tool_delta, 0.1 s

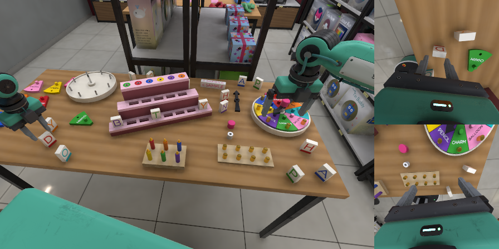R 309 406 423, 0 100 0, 100 0 2, 110. L -532 510 423, -1 100 -1, 42 1 91, 42. Base. Camera 1391, 0 74 67, 100 0 0

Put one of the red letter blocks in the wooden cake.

R500500500 L503503503500500498512 B500500500
